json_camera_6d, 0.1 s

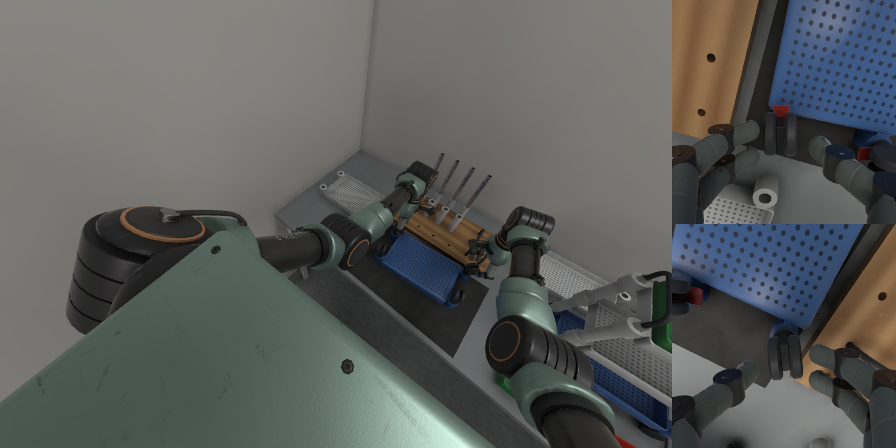R 458 135 724, 1 57 82, 15 -81 57, 39, tips 0 -29 145, 12 28 147, -12 27 147. L 238 3 817, 1 57 82, -46 73 -51, 38, tips 0 28 145, 12 -27 147, -12 -27 146. Base. Head 37 55. Camera 768, 0 -57 -82
{"right": {"position": [0.458, 0.135, 0.724], "rotation": [-0.988, -0.123, 0.093, 0.154, -0.811, 0.565], "gripper": 0.039, "thumb": [0.000, -0.029, 0.145], "index": [0.012, 0.028, 0.147], "middle": [-0.012, 0.027, 0.147]}, "left": {"position": [0.238, 0.003, 0.817], "rotation": [0.888, 0.375, -0.267, -0.460, 0.729, -0.506], "gripper": 0.038, "thumb": [0.000, 0.028, 0.145], "index": [0.012, -0.027, 0.147], "middle": [-0.012, -0.027, 0.146]}, "base": [0.000, 0.000, 0.000], "head": [0.653, 0.960]}

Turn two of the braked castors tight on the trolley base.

{"right": {"position": [0.458, 0.140, 0.732], "rotation": [-0.993, -0.095, 0.073, 0.119, -0.814, 0.569], "gripper": 0.029, "thumb": [0.000, -0.024, 0.145], "index": [0.012, 0.023, 0.147], "middle": [-0.012, 0.022, 0.147]}, "left": {"position": [0.240, 0.006, 0.826], "rotation": [0.900, 0.355, -0.254, -0.437, 0.738, -0.514], "gripper": 0.029, "thumb": [0.000, 0.023, 0.145], "index": [0.012, -0.022, 0.147], "middle": [-0.012, -0.023, 0.146]}, "base": [0.000, 0.000, 0.000], "head": [0.653, 0.960]}
